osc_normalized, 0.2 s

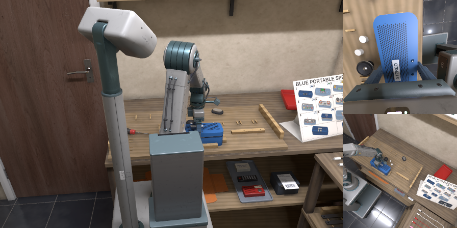R 387 -157 94, -1 0 -100, -100 4 1, 89. Base. Camera -734 58 820, 87 -7 -49, -10 -99 -2

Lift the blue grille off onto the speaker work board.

[0.000, 0.000, 0.012, -0.001, -0.001, 0.056, -0.44, 0.000, 0.000, 0.000]
